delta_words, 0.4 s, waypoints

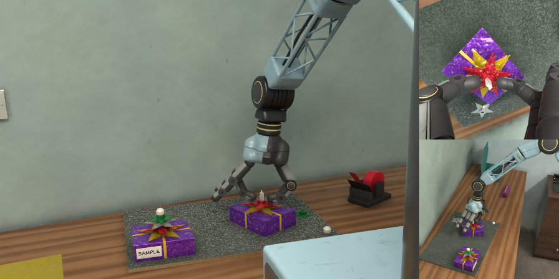R 112 438 1143, -12 99 1, -98 -12 17, 26, tips 0 -26 158, 30 114 166, 0 23 160, -30 114 166. Camera 509, -1 23 97, 100 5 0

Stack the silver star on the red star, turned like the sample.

R up 11 ccw 1 open 1t500500500i500506495m500501500r500506495
